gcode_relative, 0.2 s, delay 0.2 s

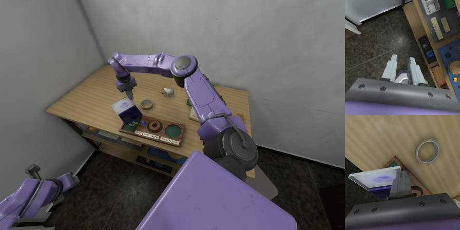R 638 -329 153, 0 1 -100, -15 -99 -1, 1. L 484 119 92, 40 -9 -91, -23 -97 0, 28. Base. Head -51 50. Camera 98 -60 653, 40 -49 -77, -78 -63 0

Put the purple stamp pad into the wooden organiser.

T1 G91 G1 X10.9 Y13.8 Z-12.0 A0.3 B-1.7 C9.7 S0.0
